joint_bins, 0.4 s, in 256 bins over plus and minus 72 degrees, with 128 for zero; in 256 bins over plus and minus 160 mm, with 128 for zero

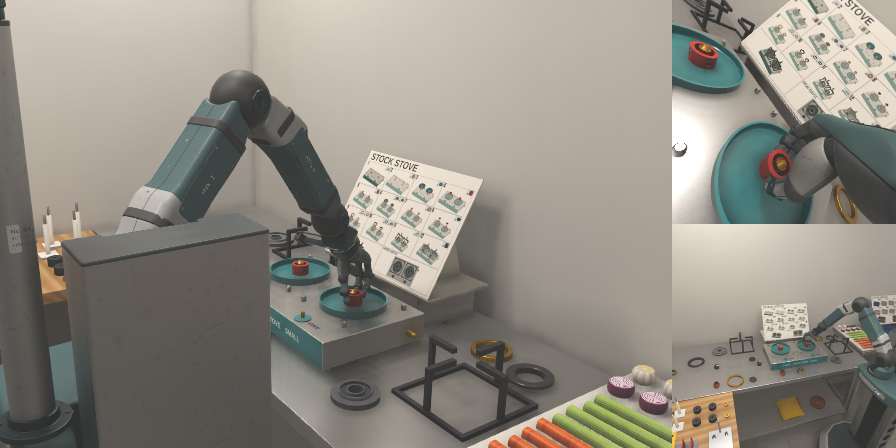R joints 71 37 105 1 1, 269 -558 103, 1 0 -100, 31 -95 0, 35, tips 15 21 124, 25 70 125, 6 70 125. Torso joints 684. Base. Camera -875 290 695, 79 -55 -29, -57 -82 1

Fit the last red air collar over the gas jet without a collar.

128 128 128 128 128 98 127 116 130 129 135 129 128 135 130 128 128 128 128
